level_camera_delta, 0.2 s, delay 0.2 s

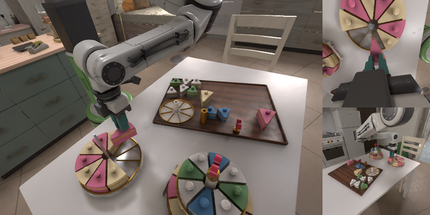R -164 350 325, 0 100 0, -77 0 63, 16. Base. Camera 484, -7 66 75, 99 10 0

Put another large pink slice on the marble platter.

R487508494500500500495 B500500500
